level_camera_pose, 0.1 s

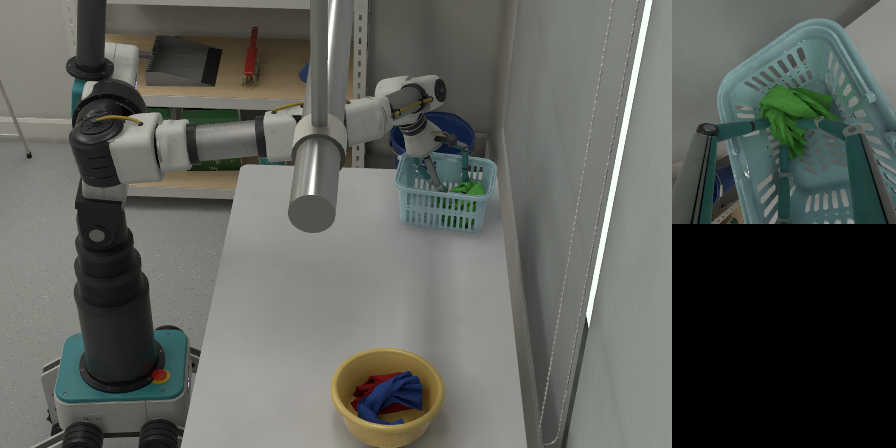R 266 1425 1993, 47 88 11, -81 47 -36, 44, tips 0 -30 199, 24 14 198, -23 14 199. Base. Camera 1475, 0 61 79, 100 0 0
R567856748547588511419547464044t500500500i500500500m500500500 B500500500

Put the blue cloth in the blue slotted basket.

R567847748546588511419547464057t500495501i506504501m493504501
